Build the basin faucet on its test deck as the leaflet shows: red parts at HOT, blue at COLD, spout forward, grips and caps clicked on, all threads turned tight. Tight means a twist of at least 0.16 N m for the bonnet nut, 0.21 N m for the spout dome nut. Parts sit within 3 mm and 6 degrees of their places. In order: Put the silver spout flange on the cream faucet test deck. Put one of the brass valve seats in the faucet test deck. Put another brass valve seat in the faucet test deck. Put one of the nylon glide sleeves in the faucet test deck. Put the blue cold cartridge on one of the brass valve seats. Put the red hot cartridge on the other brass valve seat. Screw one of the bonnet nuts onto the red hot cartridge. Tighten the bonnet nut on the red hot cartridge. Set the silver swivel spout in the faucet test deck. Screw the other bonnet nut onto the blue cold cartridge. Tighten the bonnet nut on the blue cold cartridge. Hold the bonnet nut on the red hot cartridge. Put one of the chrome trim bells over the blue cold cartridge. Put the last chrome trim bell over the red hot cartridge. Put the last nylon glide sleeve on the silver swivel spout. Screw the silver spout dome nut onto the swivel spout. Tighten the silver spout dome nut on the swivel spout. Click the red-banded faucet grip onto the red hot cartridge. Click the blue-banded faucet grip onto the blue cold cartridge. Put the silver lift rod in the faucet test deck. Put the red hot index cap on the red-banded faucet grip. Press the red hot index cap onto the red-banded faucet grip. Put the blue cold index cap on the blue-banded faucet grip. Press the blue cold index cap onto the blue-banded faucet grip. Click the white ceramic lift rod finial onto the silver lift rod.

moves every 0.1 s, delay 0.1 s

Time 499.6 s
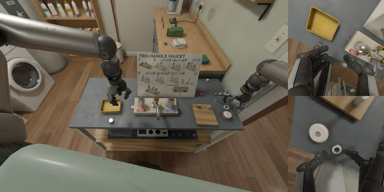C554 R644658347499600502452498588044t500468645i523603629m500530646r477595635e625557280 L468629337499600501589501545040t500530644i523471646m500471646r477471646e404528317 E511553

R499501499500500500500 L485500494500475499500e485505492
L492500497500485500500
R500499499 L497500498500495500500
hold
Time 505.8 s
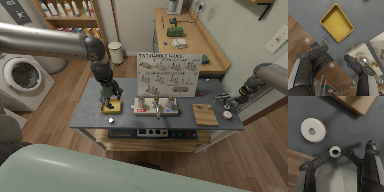C554 R645662349499600503451497587027t500475645i523586642m500520646r477591638e623560282 L461629334500600500569500573041t500531644i523471646m500471646r477470646e396529313 E511553

R495492499500496500500
R489485501500492500500
R481479505500489500500
R473475508500488500500
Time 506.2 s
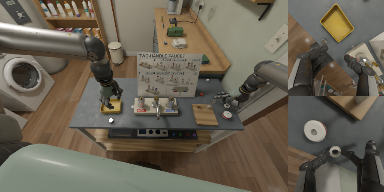C554 R642659350499600503444497583027t500475645i523586642m500520646r477591638e623558282 L461629334499600500569500573041t500531644i523471646m500471646r477470646e396529313 E511553

R466471510500486500500
R462470511500485500500
R459471510500485500500
R457473509500485501500
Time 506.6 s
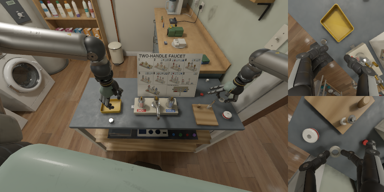C554 R628647355498600502428497570027t500475645i523586642m500520646r477591638e623551283 L461629334499600500569500573041t500531644i523471646m500471646r477470646e397529313 E511553

R456475508500484501500e487483511
R455477507499483500500
R454480505499482500500
R452483504500482501500
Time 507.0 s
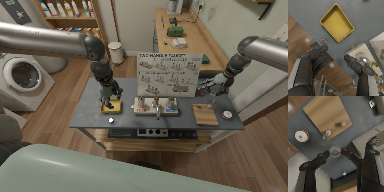C554 R609636359498600502413497550027t500475645i523586642m500520646r477591638e619543286 L461628334500600500569500573041t500531644i523471646m500471646r477470646e396529313 E511553

R451486501500482500500
R451487500500482500500e480485513
R450490499500482501500e477483514
R450493497500482501500
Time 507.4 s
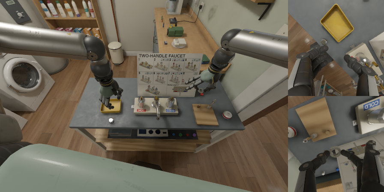C554 R588631359497600501403497524027t500475645i523586642m500520646r477591638e612538291 L461629334500600500569500573041t500531644i523471646m500471646r477470646e397529313 E511553

R449496496500482500500
R450497495500482500500
R451498494500482501500
R450499494500482501500
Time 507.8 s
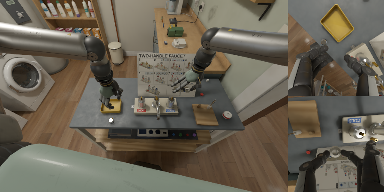C554 R566629358497600500400497497027t500475645i523586642m500520646r477591638e604534296 L461629334500600500569500573041t500531644i523471646m500471646r477470646e397529313 E511553

R450499494500483500500e469497514
R450499494500484500500e467496513
R450499494500484501500
R451500494500485501500
